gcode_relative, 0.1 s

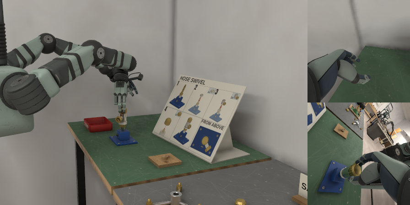R 507 -93 140, 0 0 -100, -67 -74 0, 41, tips 12 13 105, 20 66 105, 5 66 105, -8 34 55. L 733 116 154, 31 -49 -81, -85 -53 0, 33, tips 13 -7 105, 12 -70 105, 5 -36 62, -9 -34 55. Base. Camera -289 -1190 442, 65 73 -20, 75 -66 1

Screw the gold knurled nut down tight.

T1 G91 G1 X0.0 Y0.0 Z0.0 A0.0 B0.0 C0.0 S38.1
T1 M100 (thumb) -0.1 2.2 0.0
T1 M100 (index) 0.1 -1.0 0.1
T1 M100 (middle) 0.0 -2.0 0.0
T2 G91 G1 X0.0 Y0.0 Z0.0 A0.0 B0.0 C0.0 S33.2
